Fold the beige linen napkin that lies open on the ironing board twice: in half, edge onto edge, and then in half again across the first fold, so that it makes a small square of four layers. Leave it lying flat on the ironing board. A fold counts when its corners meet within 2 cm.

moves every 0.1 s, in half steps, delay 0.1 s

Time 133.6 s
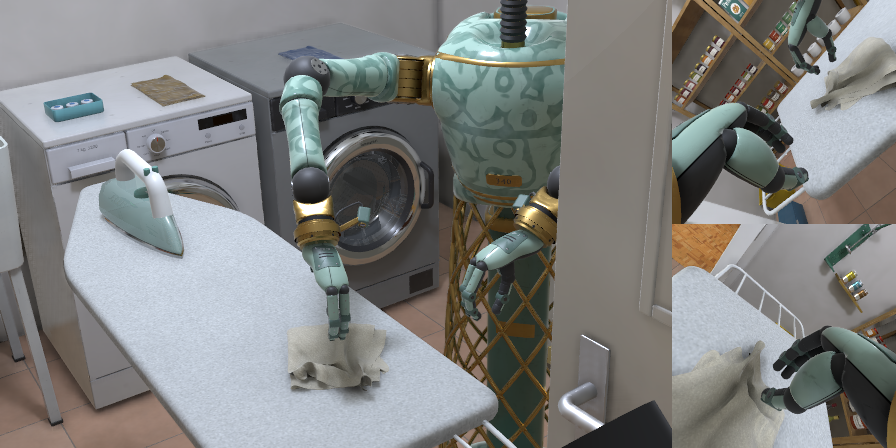C525 R490673531497599490519490402022t513522605i518557606m504557605e484605607 L541665526481597486583524551030t512482604i518440605m503440605e603592568

R503500504
hold
R504500502
R505500503
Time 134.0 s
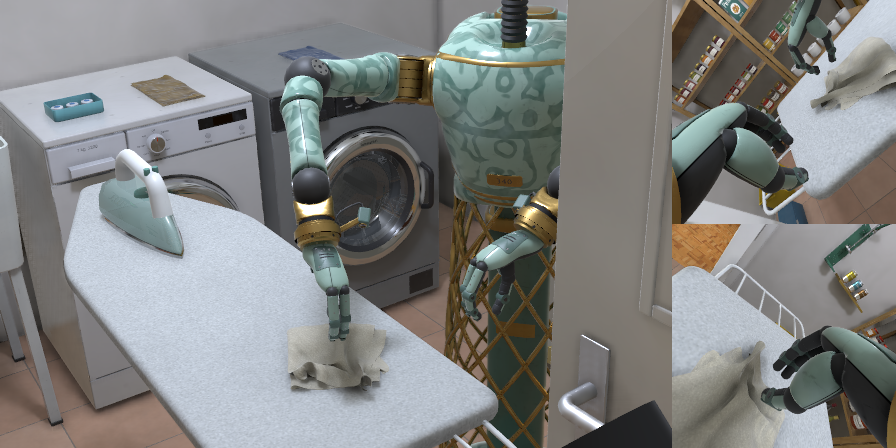C525 R490673531497599490519490402022t513522605i518557606m504557605e484605607 L541665526481597486583523551030t512482604i518440605m503440605e603592568

hold
hold
R482500495499504502500t500496500i500504500m500504500
R461502488497506501500t500493500i500507500m500507500
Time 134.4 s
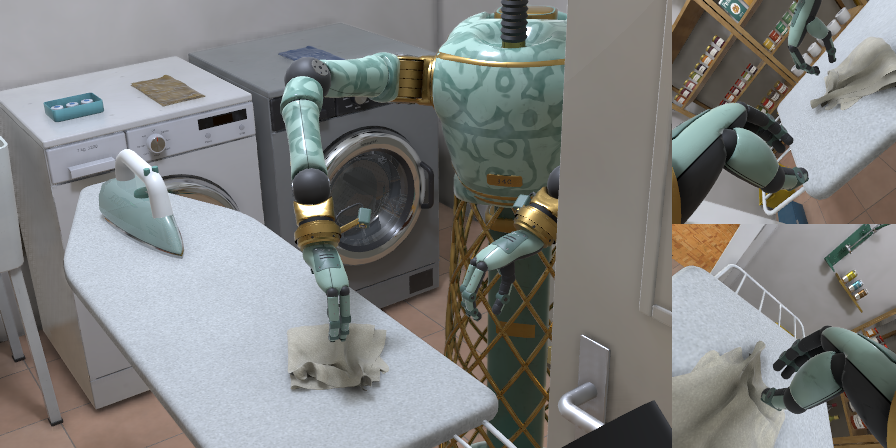C525 R490673530497599490519490402022t513522605i518557606m504557605e484606607 L541665526481597486583524551030t512482604i518440605m503440605e603592568

R454512488497508501500
R454518488496510500500
R462522491496510500500
R473520495497508501500
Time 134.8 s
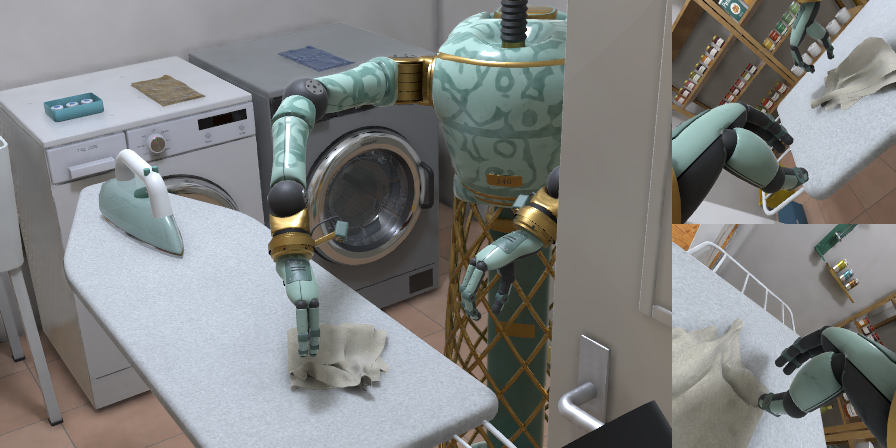C525 R479676527497599488512488401035t513515605i518563606m504564605e482614606 L541665526481597486583523551030t512482604i518440605m503440605e603592568

R488510500
hold
R506498506
hold
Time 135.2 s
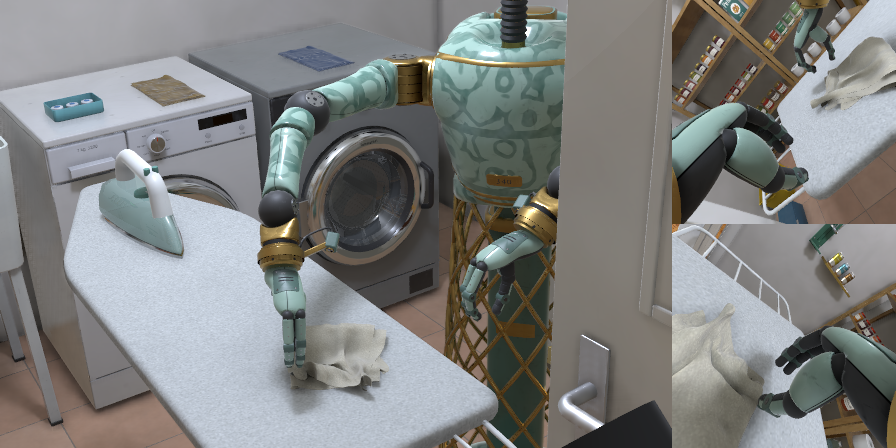C525 R476678526496599487510487401036t513515605i518564606m504564605e483618605 L541665526481597485583524551030t512482604i518440605m503440605e603592568

hold
hold
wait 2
R508496507
hold
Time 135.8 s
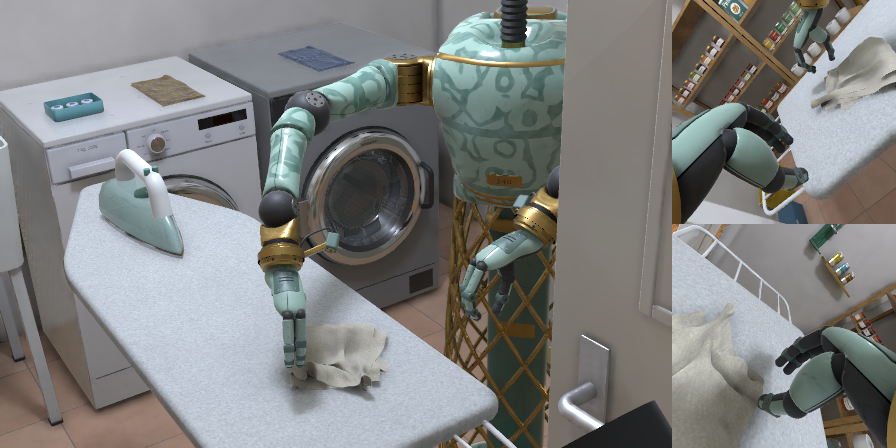C525 R476678526496599487510487401036t513515605i518564606m504564605e483618605 L541665526481597486583523551030t512482604i518440605m503440605e603592568

hold
hold
R517504502504500497500t500494500i500506500m500506500
R527512501509502496500
R526518498512502495500
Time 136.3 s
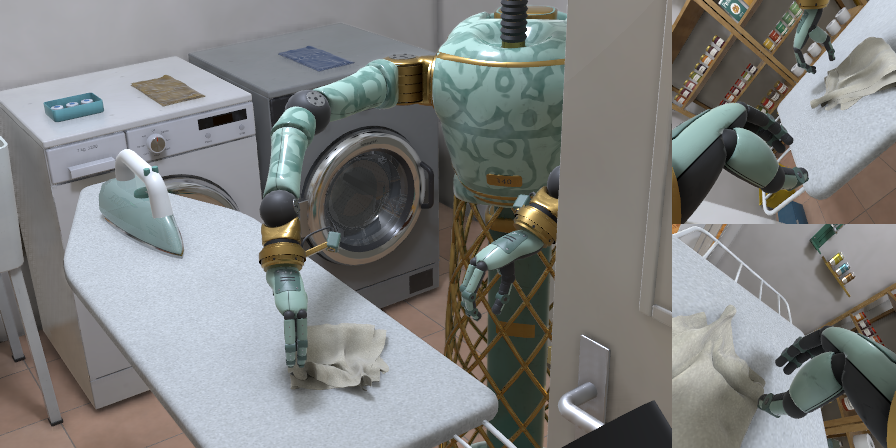C525 R477679526497599488510489401038t513514605i518565606m504565605e483619605 L541665526481597485583523551030t512482604i518440605m503440605e603592568

R522520501512500495500
R516524504510500499500 L503500504
R510524508506500501500
R509514509504500500500
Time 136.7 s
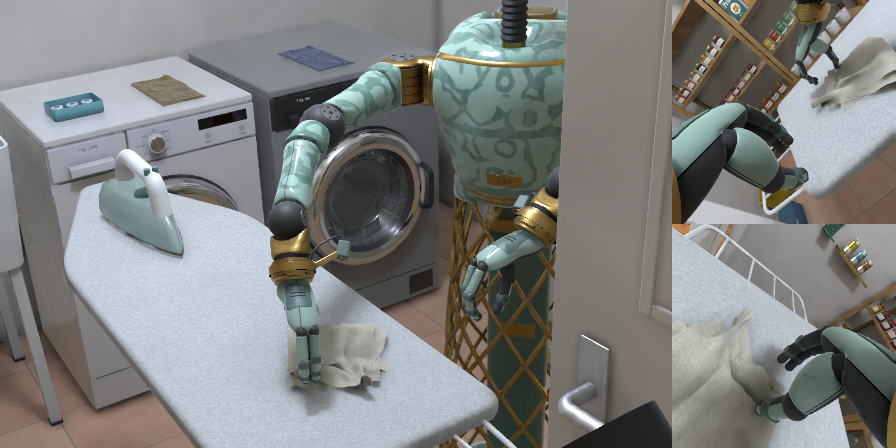C525 R481684524500600497509497400047t513509605i518569606m504570605e489624600 L541665526481597486583523551030t512482604i518440605m503440605e603592568

hold
hold
hold
hold
hold
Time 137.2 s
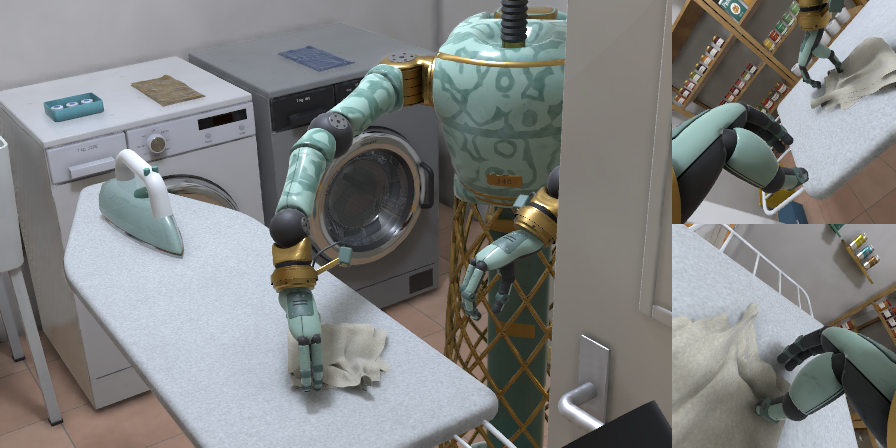C525 R481686525500600499509499400047t513509605i518569606m504570605e491626599 L541665526481597485583523551030t512482604i518440605m503440605e603592568

R505496512
hold
hold
hold
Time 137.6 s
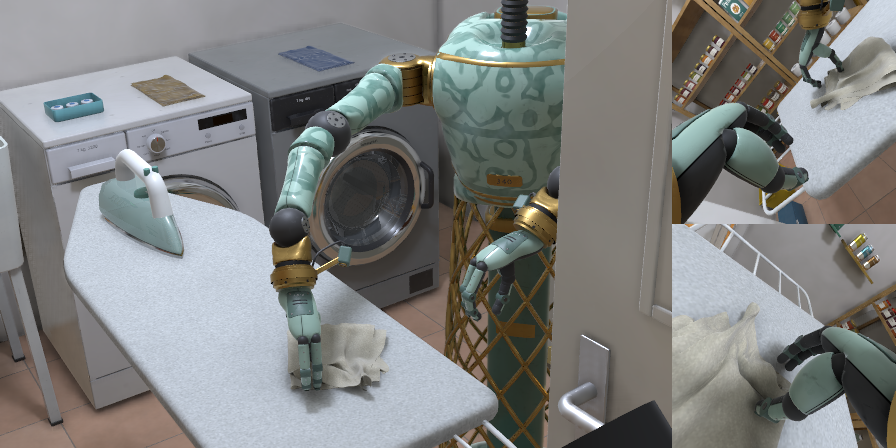C525 R481686525500600499509499400047t513509605i518569606m504570605e490625599 L541665526481597486583523551030t512482604i518440605m503440605e603592568

R508496511t500506500i500496500m500495500
R509496512
R511496513t500506500i500495500m500495500
R510498515t500505500i500495500m500495500
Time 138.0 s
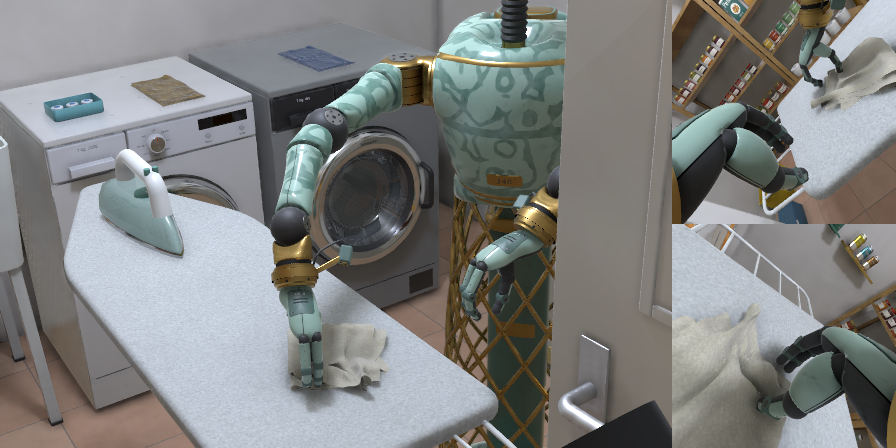C525 R481686525500600499509499400040t513514605i518566606m504566605e489624600 L541665526481597486583523551030t512482604i518440605m503440605e603592568

R508498514t500504500i500494500m500495500
R507498513t500504500i500494500m500495500
R505496512t500504500i500494500m500495500
R505496512t500505500i500494500m500495500
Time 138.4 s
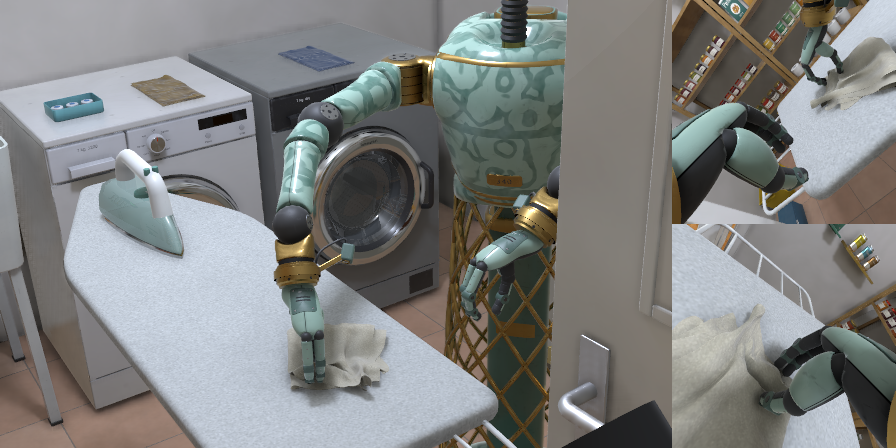C525 R482686527500600499509499400029t513518605i518560606m504560605e488622601 L541665526481597485583523551030t512482604i518440605m503440605e603592568

R505498512t500505500i500494500m500495500
R505498512t500505500i500494500m500495500
Rt500505500i500494500m500495500
R506498510t500505500i500493500m500495500
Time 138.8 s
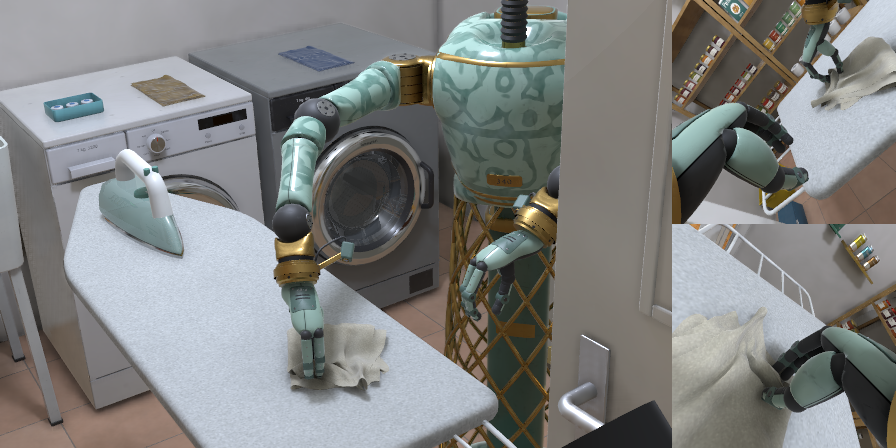C525 R482686528500600499509499400017t513524605i518553606m504554605e486621602 L541665526481597486583523551030t512482604i518440605m503440605e603592568

Rt500505500i500493500m500495500
Rt500505500i500493500m500494500
Rt500506500i500493499m500494500
Rt500506500i500492498m500494500
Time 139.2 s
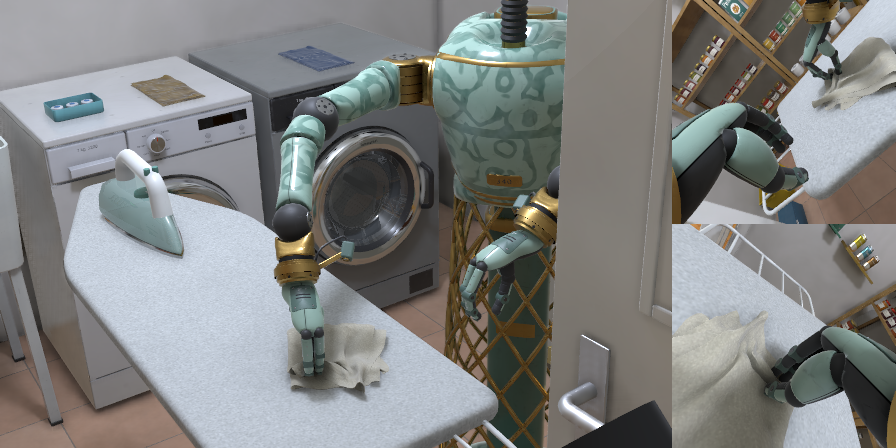C525 R482686529500600499509499400005t513529605i518545606m504548606e486620602 L541665526481597486583523551030t512482604i518440605m503440605e603592568

Rt500506500m500494500
Rt500507499m500494499
Rt500504499m500493499
Rt501511497i498492497m500496498
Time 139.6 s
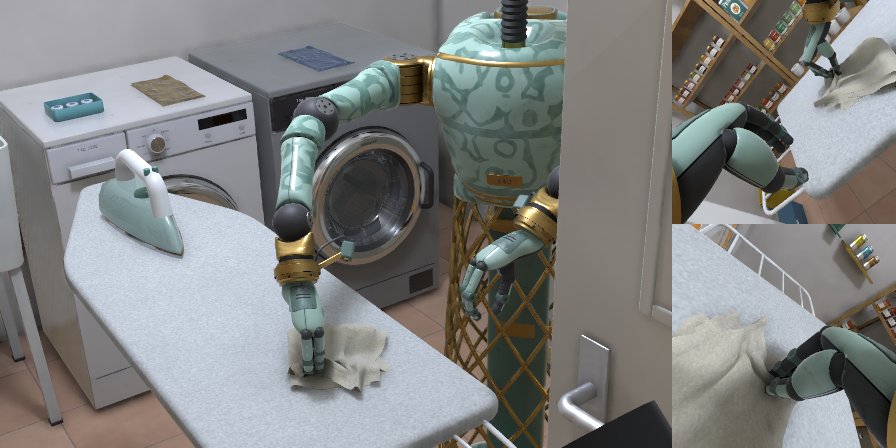C525 R482686529500600499509499400000t513530606i519542606m504544607e486620602 L541665526481597486583523551030t512482604i518440605m503440605e603592568

Rt501517494i498489495m500494496
Rt502522492i497487494m500493495
R504498505
hold
R504498505
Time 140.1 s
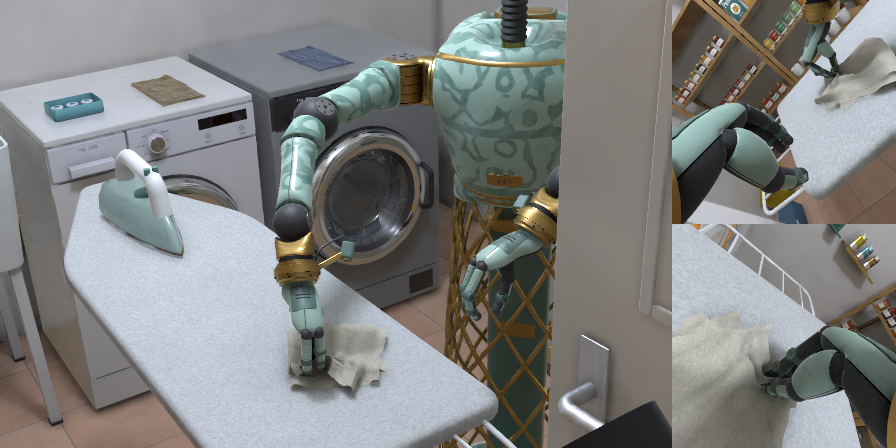C525 R482686528500600499509499400000t512531606i521539605m502543606e486621602 L541665526481597486583523551030t512482604i518440605m503440605e603592568

hold
hold
R505490507
R504480509499500502500
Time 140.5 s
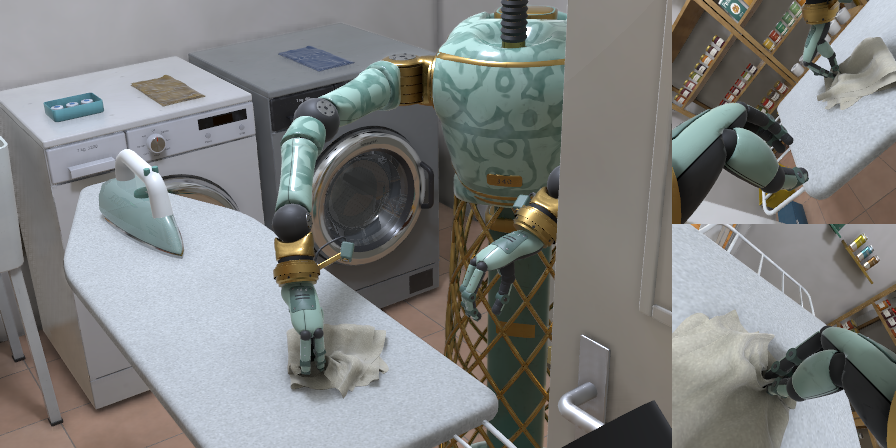C525 R482686528500600499509499400000t511532605i521539604m502543606e486621602 L541665526481597486583523551030t512482604i518440605m503440605e603592568

R504472514495496504500
R505468516491494504500
R504476514
R504490509499498502500
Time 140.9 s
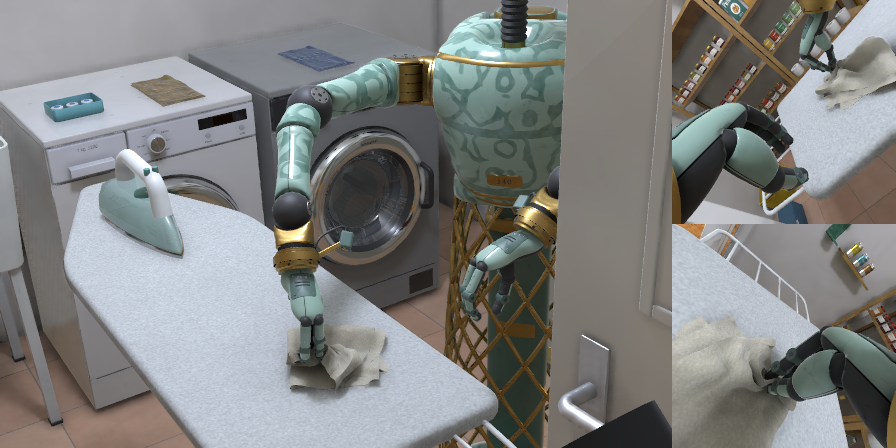C525 R481681530498600495511496401000t511532605i521539604m502543606e483615605 L541665526481597486583523551030t512482604i518440605m503440605e603592568

hold
hold
hold
hold
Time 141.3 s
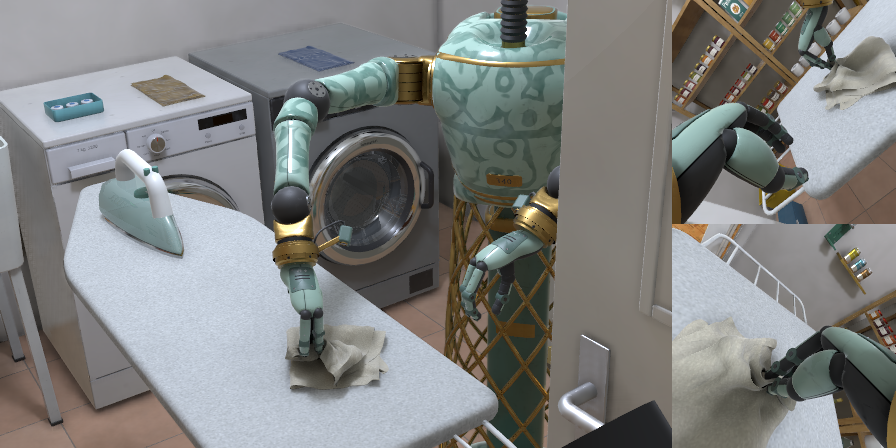C525 R481680530498600495512495401000t511532605i521539604m502543606e483614605 L541665526481597486583523551030t512482604i518440605m503440605e603592568

R504476518497490501500
R504452530495478502500
R504446539494472503500
R504450543494472503500
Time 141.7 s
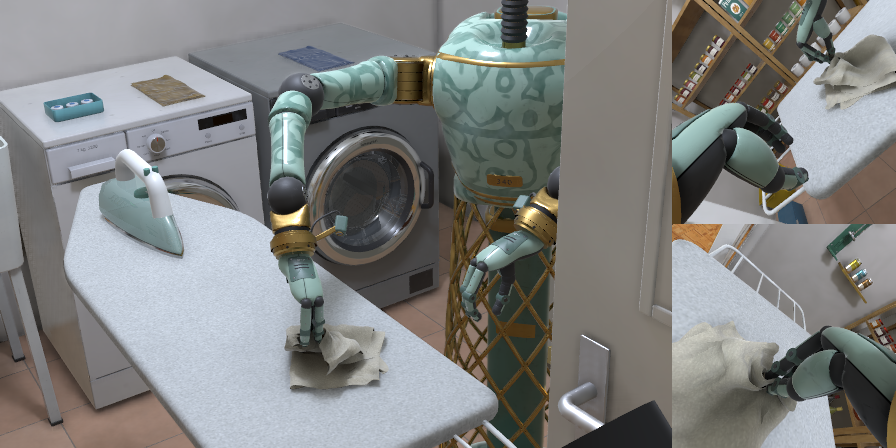C525 R481675533498600493520494402000t511532605i521539604m502543606e480611609 L541665526481597486583523551030t512482604i518440605m503440605e603592568

R502458547495470504500
R501464548497468505500
R502472551497468505500e476512539
R502480551498470504500
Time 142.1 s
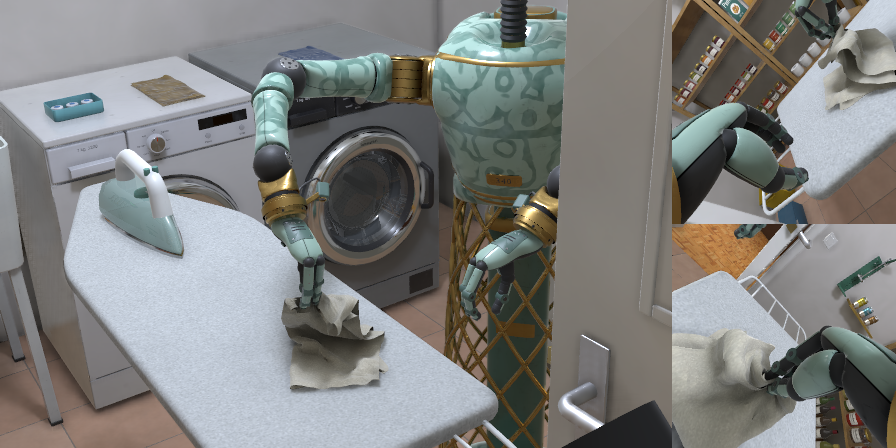C525 R481666542497599488542491410000t511532605i521539604m502543606e473608620 L541665527481597486583523551030t512482604i518440605m503440605e603592568

R498488549500470504500
R499490543500472504500
R503494527501484503500
R503498511
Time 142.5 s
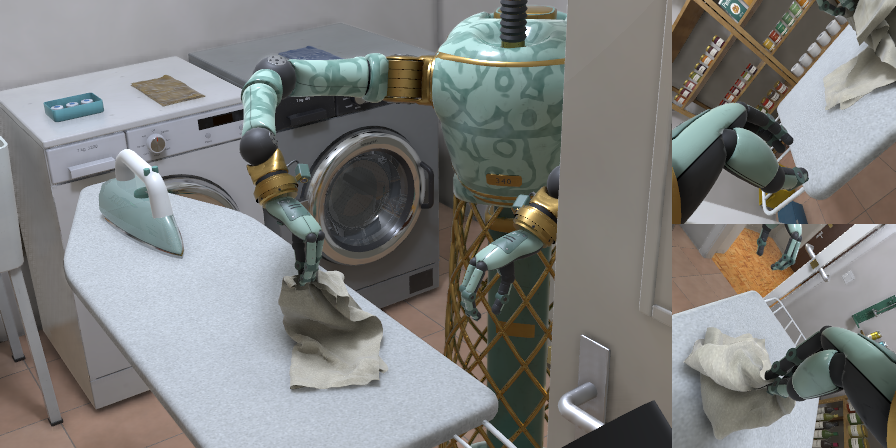C525 R480662552496599486562491422000t511532605i521539604m502543606e469610629 L541665527481597486583523551030t512482604i518440605m503440605e603592568

hold
hold
hold
hold
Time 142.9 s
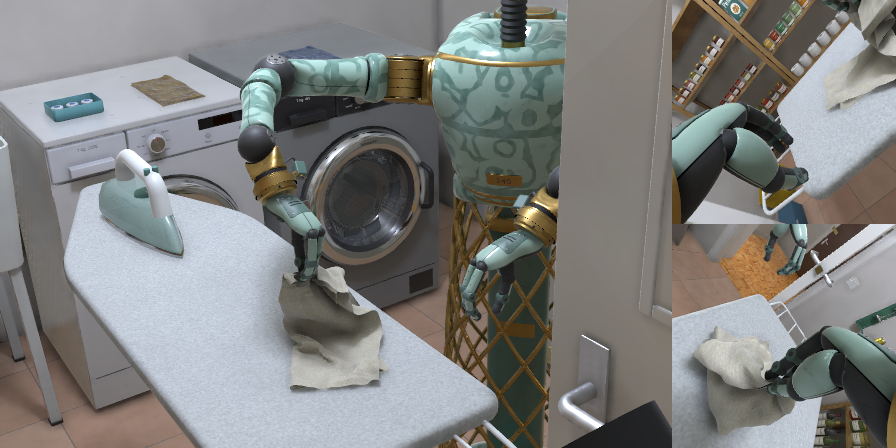C525 R480662553496599486563492423000t511532605i521539604m502543606e469610629 L541665526481597486583523551030t512482604i518440605m503440605e603592568

hold
hold
hold
Le506512494
hold
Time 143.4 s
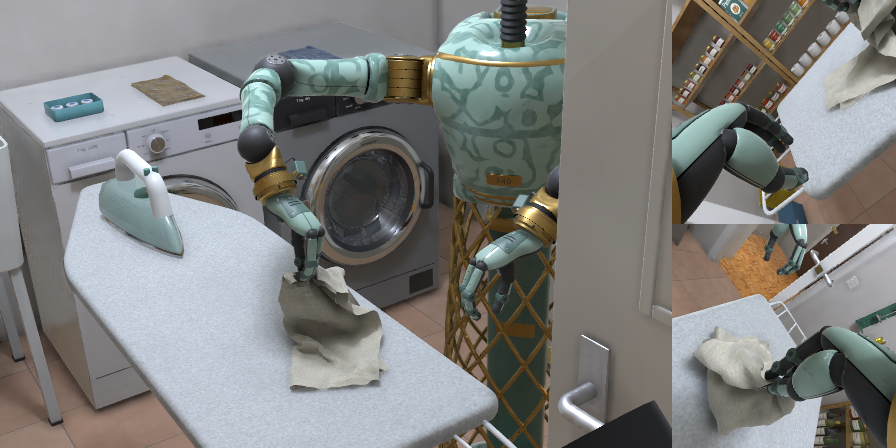C525 R480662553496599486563492423000t511532605i521539604m502543606e469610629 L541665526481597485583523551030t512482604i518440605m503440605e603592568

Le508514490
hold
Le507514492
hold
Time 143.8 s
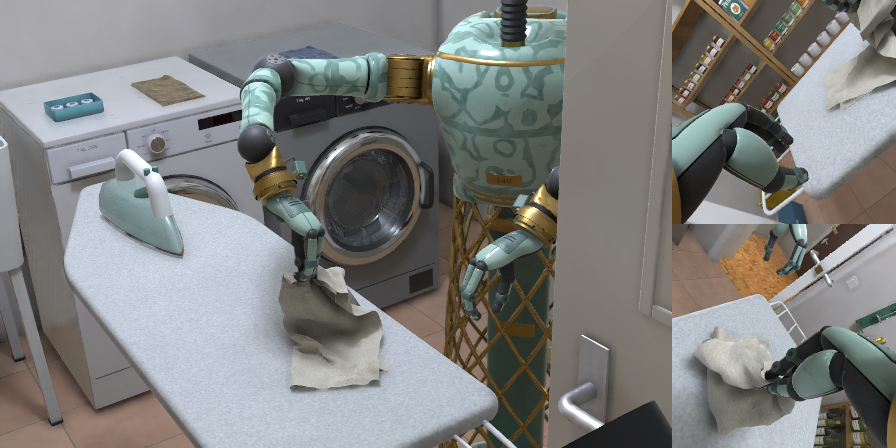C525 R480662553496599486563492423000t511532605i521539604m502543606e469610629 L541665526481597485583523551030t512482604i518440605m503440605e605593567

Le506514494
L500498504t500503500i500497500m500496500
L482494520495502504500i500496500e496510495
L458490539493504508500t500503500e487512495
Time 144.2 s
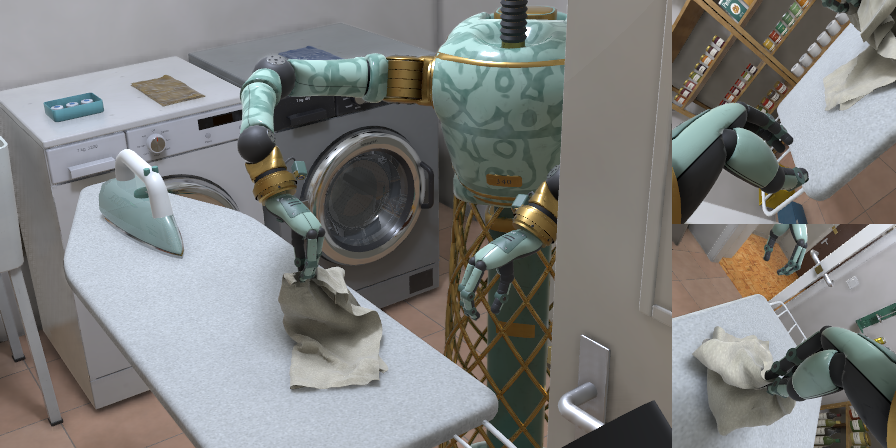C525 R480662553496599486563492423000t511532605i521539604m502543606e469611629 L540665527481597485583524551032t512483604i518438605m503438605e607595566

L443488551492504510500
L434486553489504512500
L432490554489506512500
L430494553491506513500
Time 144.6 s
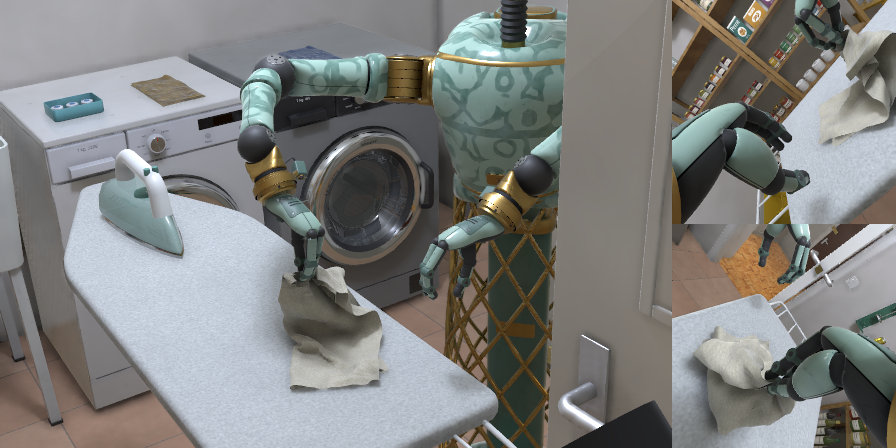C525 R480662553496599486563492423000t511532605i521539604m502543606e469610629 L526662537473594479582534546036t512485604i518436605m503436605e603596566

L429498550490506515500
L429502546490506515500
L429506543492504514500
L431508542493504512500e444546510
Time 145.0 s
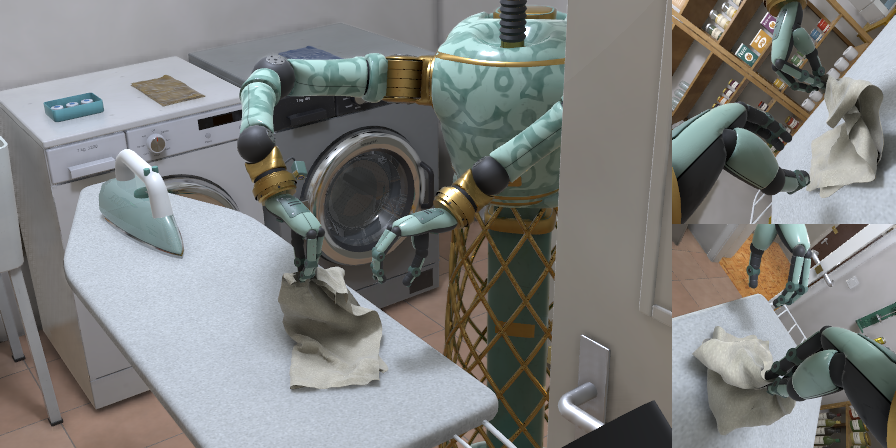C525 R480662553496599486563492423000t511532605i521539604m502543606e469610629 L510662547463589473580545540036t512485604i518436605m503436605e592602566

L441506536493504512500
L457506529494504511500
L477504517
hold
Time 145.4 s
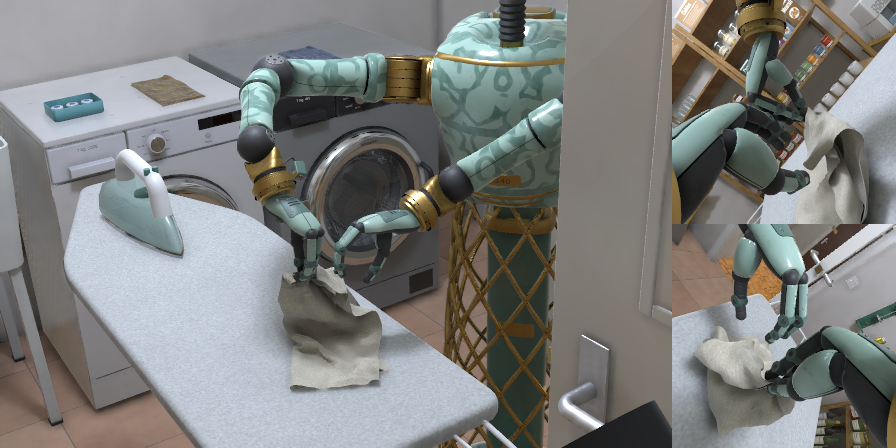C525 R480662553496599486563492423000t511532605i521539604m502543606e469610629 L497664554456585471577552536036t512485604i518436605m503436605e582609569

hold
hold
hold
hold
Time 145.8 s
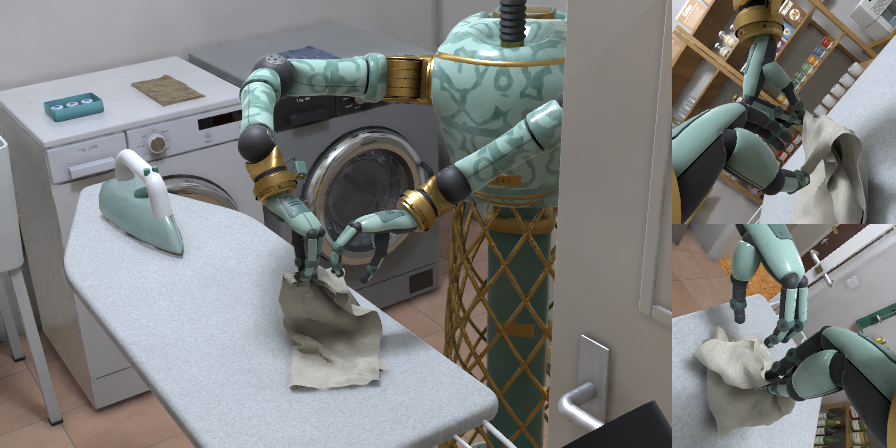C525 R480662553496599486563492423000t511532605i521539604m502543606e469610629 L497664554456585471577552536036t512485604i518436605m503436605e582610569

L498512499t500494500i500504500m500505500
L492524493
L491526491i500505500m500505500
L496524491t500496500i500504500m500505500
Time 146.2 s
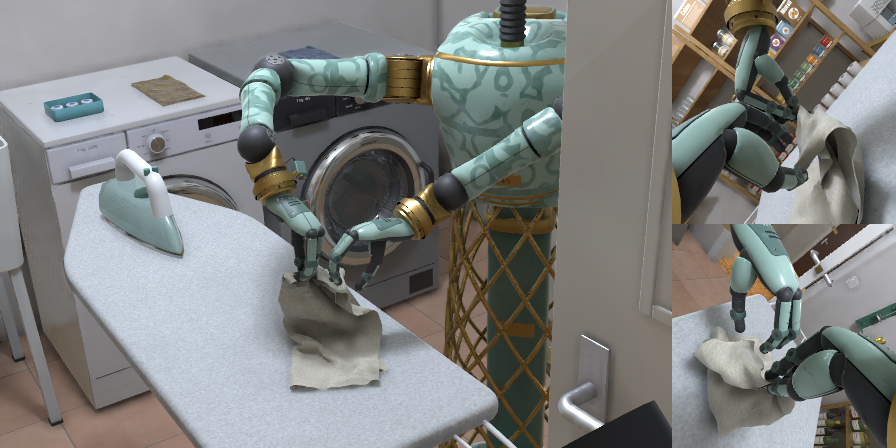C525 R480662553496599486563492423000t511532605i521539604m502543606e469610629 L495667553456585471577552536028t512481604i518439605m503440605e580613570

L498518495t500496500i500504500m500505500
L498510499t500496500i500504500m500505500
Lt500496500i500504500m500505500
Lt500496500i500504500m500505500
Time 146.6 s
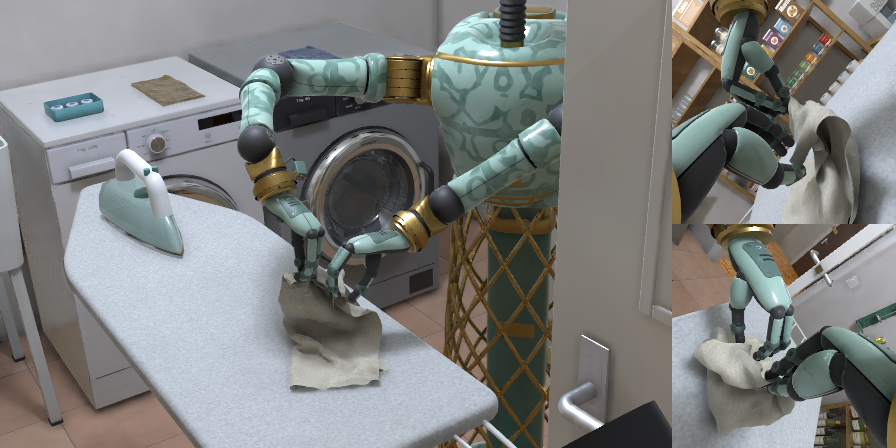C525 R480662553496599486563492423000t511532605i521539604m502543606e469610629 L493671552456585471577552536019t513476604i518444605m503446605e579617570

Lt500496500i500504500m500505500
Lt500496500i500504500m500505500
Lt500496500i500505500m500505500
Lt500496500i500505500m500505500
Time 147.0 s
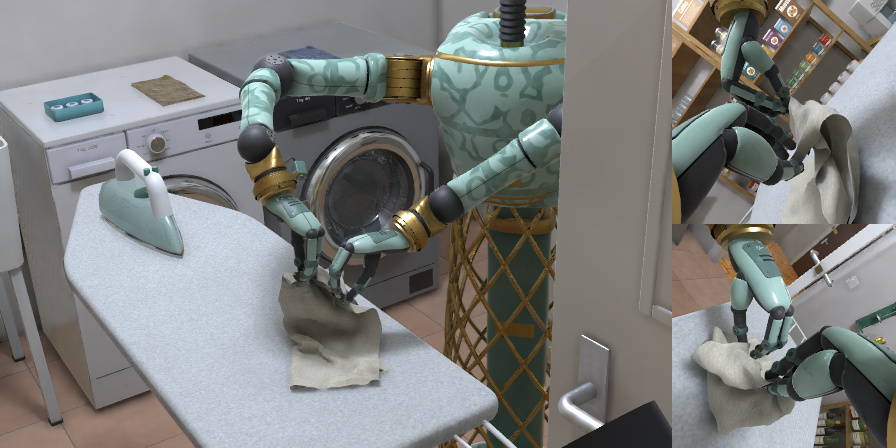C525 R480662553496599486563492423000t511532605i521539604m502543606e469610629 L493671552456585471577552536009t513472604i518448605m503451605e579617570

Lt500496500i500505500m500506500
Lt500495500i500505500m500506500
Lt500495500i500505500m500506500
Lt500495500i500505500m500505500
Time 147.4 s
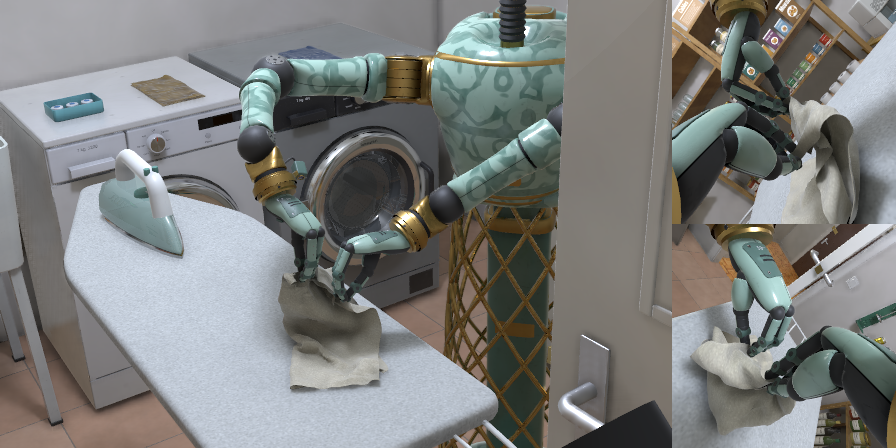C525 R480662553496599486563492423000t511532605i521539604m502543606e469610629 L493671552456585471577552536000t513467605i518454606m503458606e579617570

Lt500495500i500506499
Lt500493499i500507498
Li500504499m500502499
Lt500492497i499506498m500503498
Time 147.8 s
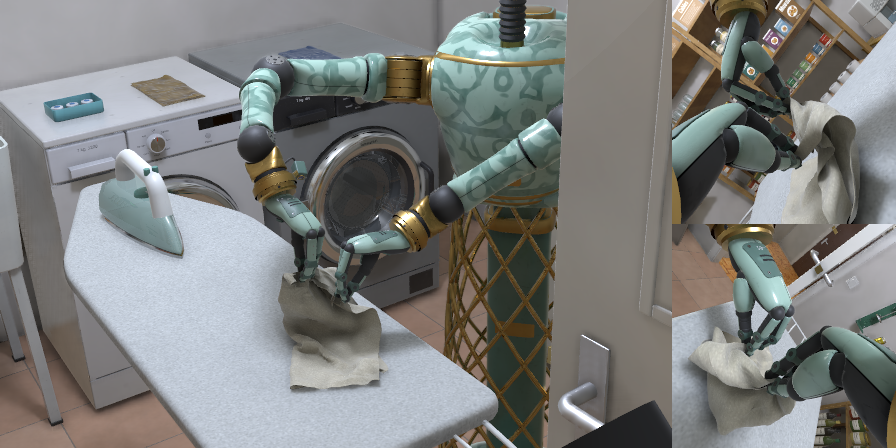C525 R480662553496599486563492423000t511532605i521539604m502543606e469610629 L493671552456585471577552536000t513466606i519456606m503461606e579617570

hold
L505498503t501488496i498509497m501504498
R502498508 L508486518500502500500t502482493i498512495m501505497
R499498515 L514470537503504499500t502481493i499513495m501506497
R496498523 L515464552504506497500
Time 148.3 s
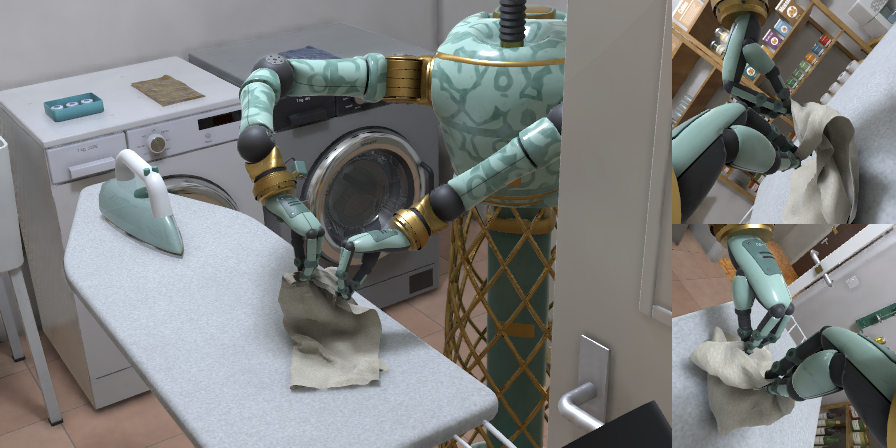C525 R480662553496599486563492423000t511532605i521539604m502543606e469610629 L494670553456585471578552535000t512466605i517457606m503462605e579615570

R495498525 L512464557504506497500m501505497
R494500528 L509472562506510497500t502482493
R492502532 L506482565507514495500i494509496e498478508
R491506536 L500492566507518495500e493490508
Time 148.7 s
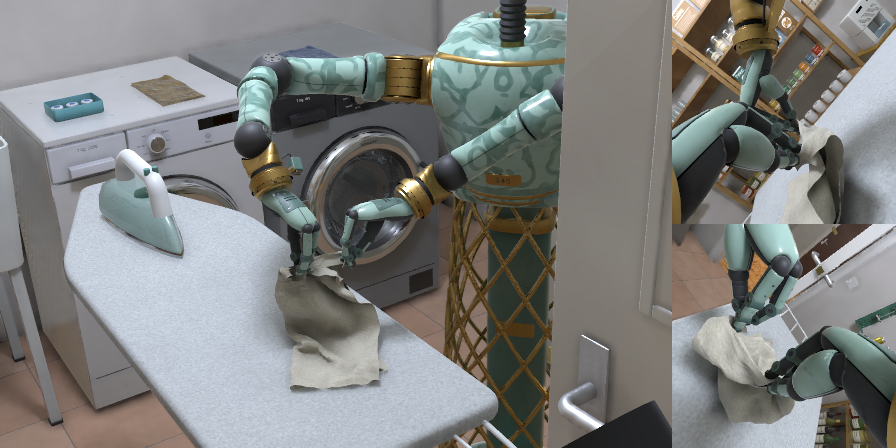C525 R478662558496599486563492423000t511532605i521539604m502543606e467611634 L496662565456587476580550533000t512462605i523459605m504463605e580606571

R491508538 L498502567507520495500e488498509
R488512539i495490495 L493510567508518493500i496513495
R488516539 L489516567508518493500
R489522542i496489495 L484522562506518494500
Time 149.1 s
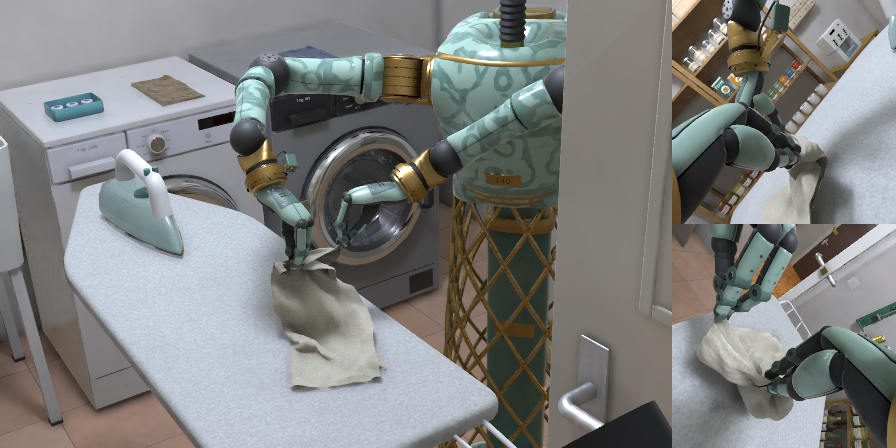C525 R475664566496599486563492423000t511533605i520540605m502543606e466613642 L494662579458590487586544525000t512461604i520456606m504462605e577604574

R489526542m502492496 L482528558504518493500e472532514
R490532540 L480536553502518492500i494508496e473546512
R489538537 L480542548504516493500e473550515
R491544534 L484548541503514490500i495509496e481568510
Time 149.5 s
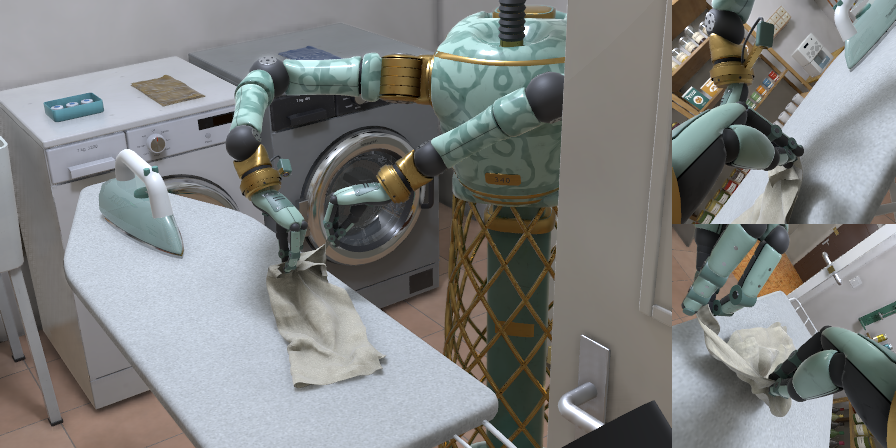C525 R472670575497599486563491423000t509532605i516540605m502544607e465617650 L490669592462592495591539514000t512459603i521460605m504462605e572610577

R493546530 L488552534503512490500i498512495e489588508
R494540524 L491546525501510494500t504488495e498586508
R497530519 L496538516500506496500e500572513
R500516512 L501524510500504496500e500546512
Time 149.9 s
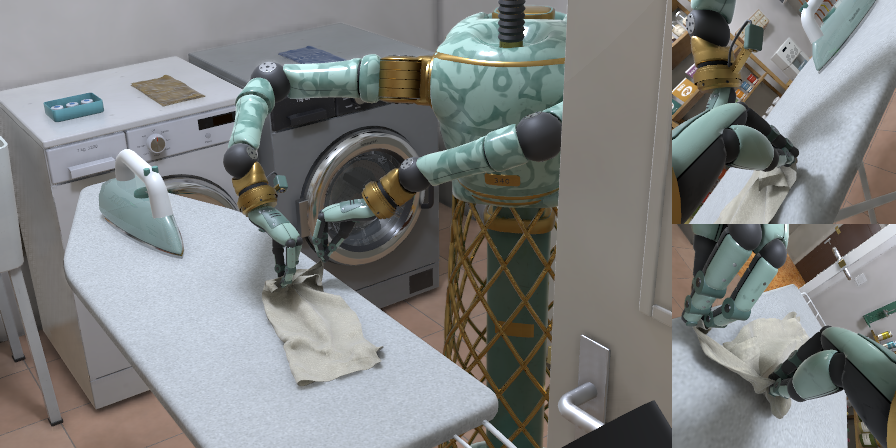C525 R470680581497599486563491423000t509532605i516540605m502545607e466620653 L486679599467595499594533507000t509459603i516457606m504459606e570626578

R502504505 Le495516509
hold
R504498502
hold
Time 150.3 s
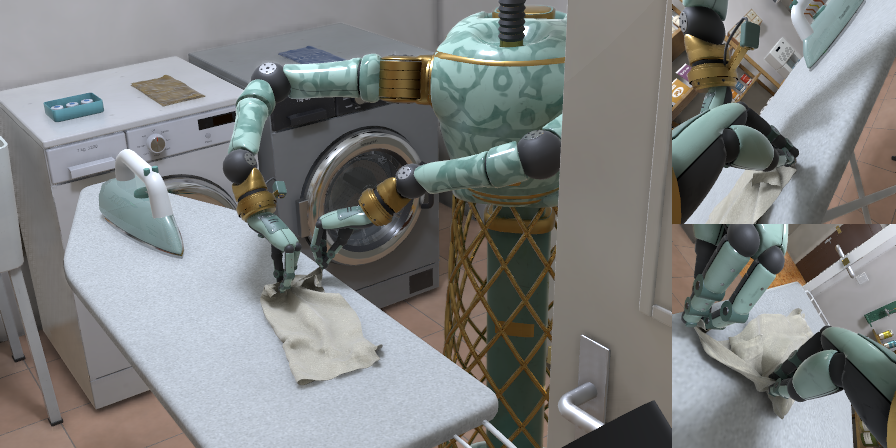C525 R469682582496599486563492423000t509532605i516540605m502545607e466620654 L485682600469595500595531505000t509459603i516457606m504459607e570631579

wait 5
R504500502 L505502503
R503506504505500498500t505516494i501491496m502494496 L504508505
R500514504511500497500t505504498i501503500m501503498 L503516506e499524511
R497516505513500498500t504491500i501515501m501511500 L503518506e500532512
R499514506510500499500t503487500i499518501m500511500 L502516505e500528513
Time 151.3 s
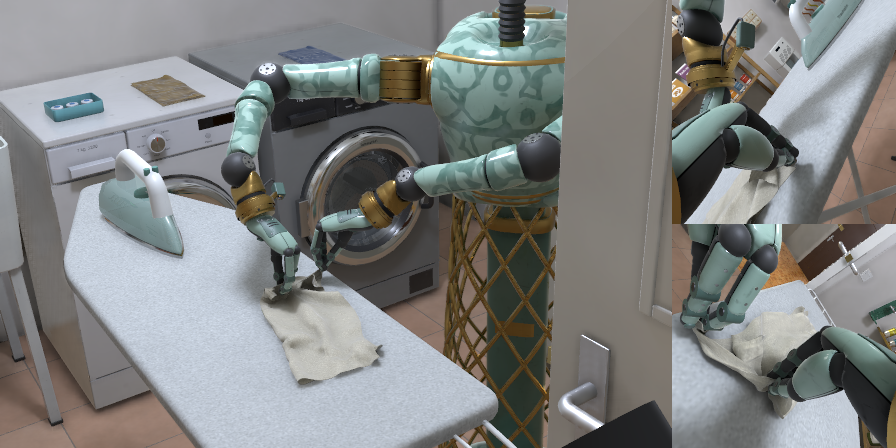C525 R469684583498600490563494422000t510533605i519540605m503545606e465620652 L485684601469595500595531505000t509459603i516457606m504458607e570634580

R499510506t502485500i499518500m500512500 L503510504
R500504509t500492499i499509499m500507499 L504504505
R499500511t500497500i500503500 L504502505
R497500514m500501500
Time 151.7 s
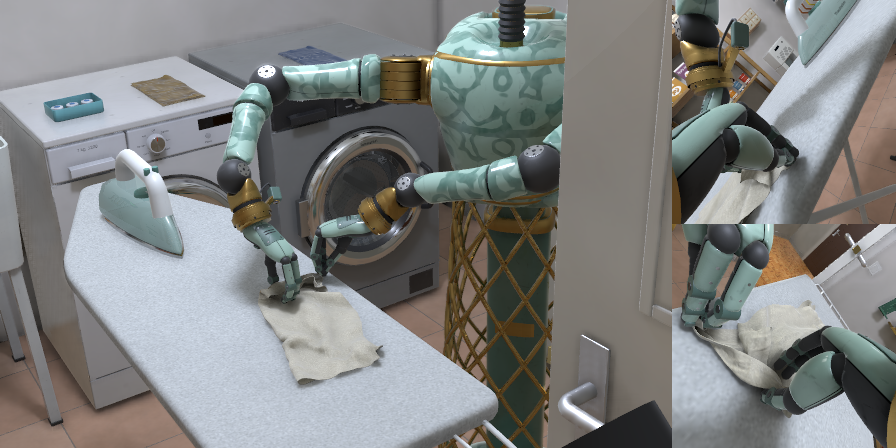C525 R467687584499600495563497422026t513520605i518559605m503558605e465620650 L485686601469595500595531505000t509459603i516457606m504458607e571638581

R493500517i500499500
R491500520
R488498526
R489498528
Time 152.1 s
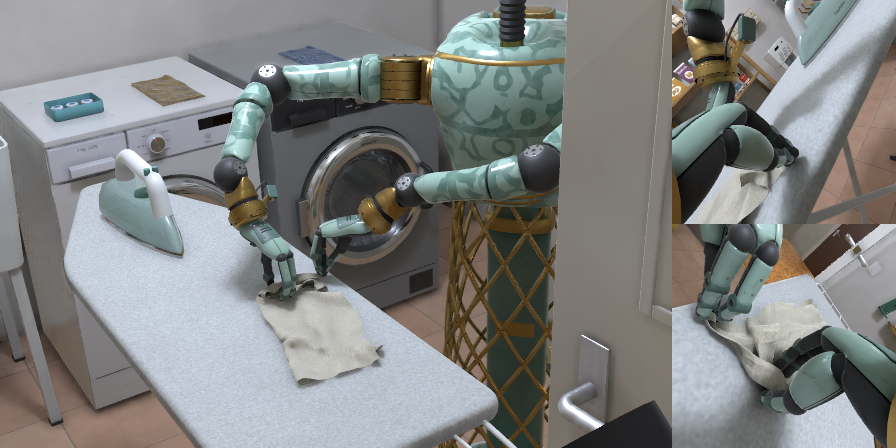C525 R465687587499600495563497422027t513519605i518559605m503559605e465620652 L485687602469595500595531505000t509459603i516457606m504459607e570638582

R488498530
R488498530
R489496528
R490492526
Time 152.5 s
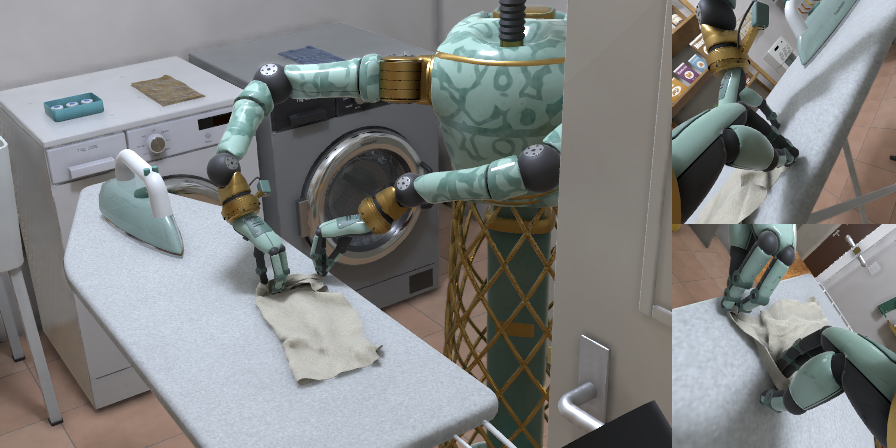C525 R462687593498600494563497422027t513520605i517559605m503559605e466621657 L485687602469595500595531505000t509459603i516457606m504459607e570638582

R488478518499504502500
R485462507496508500500
R484448487493508501500
R485442469495508502500
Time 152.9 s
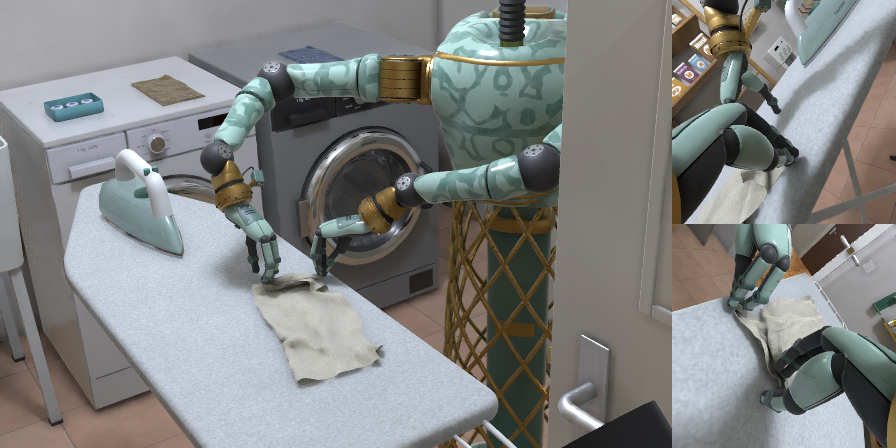C525 R458682597498600493561495421027t513520605i517559605m503559605e467622662 L485687602469595500595531505000t509459603i516457606m504459607e570638582

R488444459495510502500
R494454458493510501500
R500472475
hold
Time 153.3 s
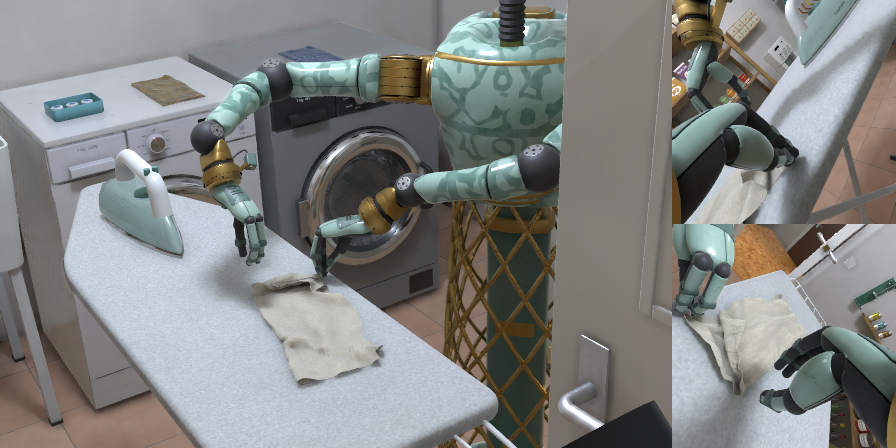C525 R455671588497599488555492417027t513520605i517559605m503559605e466620658 L485687601469595500595531505000t509459603i516457606m504459607e571638581

R504498502
hold
hold
hold
